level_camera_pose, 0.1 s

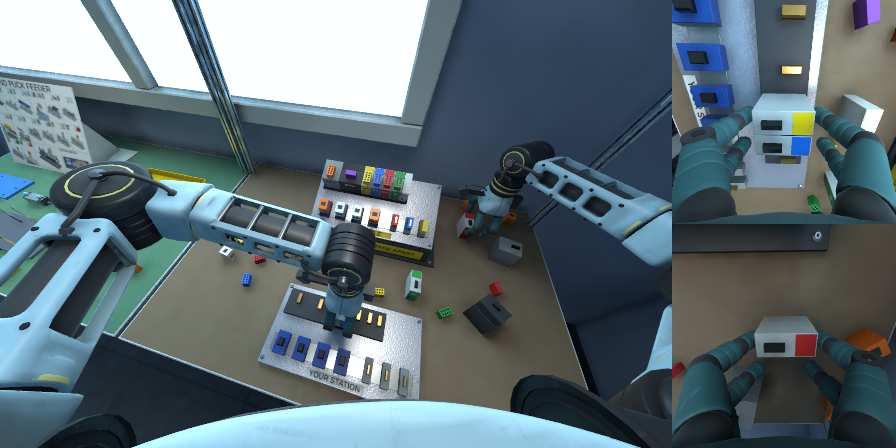R 397 505 397, 0 100 0, 27 0 96, 50, tips 19 -31 131, 19 35 132, -19 29 131, -19 -30 131. L 17 487 156, 0 100 -1, 27 1 96, 54, tips 18 34 131, 19 -36 131, -19 -45 131, -19 45 131. Base. Camera 552, 0 78 62, 100 0 0
R599626349500600500527500596050t500500500i500500500m500500500r500500500 L504622289500600499527501596054t500500500i500500500m500500500r500500500 B500500500

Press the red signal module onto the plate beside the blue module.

R597618347500600500527500596034t500513496i500476494m500481494r500519494 L502615290500600499526501597071t500510500i500492500m500501500r500499500
